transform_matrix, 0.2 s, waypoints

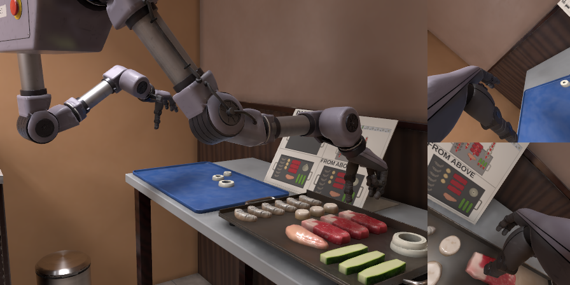R 580 -493 941, -1 0 -100, 95 -30 -1, 73, tips 15 3 125, 24 91 126, 5 90 125, -11 40 66, -27 38 59. L 513 236 1088, 39 28 -88, -86 -23 -45, 96, tips 15 12 123, 26 -105 124, 5 -106 125, -16 -106 122, -40 -102 103. Base. Camera -426 -964 1261, 69 70 -17, 71 -70 0
right matrix: 0.301 0.954 -0.006 0.580 0.954 -0.301 -0.001 -0.493 -0.002 -0.005 -1.000 0.941; gripper: 0.073; thumb: 0.015 0.003 0.125; index: 0.024 0.091 0.126; middle: 0.005 0.090 0.125; ring: -0.011 0.040 0.066; little: -0.027 0.038 0.059
left matrix: 0.326 -0.862 0.389 0.513 -0.934 -0.228 0.276 0.236 -0.149 -0.453 -0.879 1.088; gripper: 0.096; thumb: 0.015 0.012 0.123; index: 0.026 -0.105 0.124; middle: 0.005 -0.106 0.125; ring: -0.016 -0.106 0.122; little: -0.040 -0.102 0.103
base: 0.000 0.000 0.000

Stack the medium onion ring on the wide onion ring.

right matrix: 0.301 0.953 -0.004 0.580 0.953 -0.301 0.000 -0.493 -0.001 -0.004 -1.000 0.940; index: 0.025 0.091 0.126; ring: -0.012 0.040 0.065; little: -0.027 0.037 0.059
left matrix: 0.323 -0.864 0.386 0.513 -0.935 -0.226 0.275 0.237 -0.150 -0.449 -0.881 1.088
base: -0.028 0.061 0.232
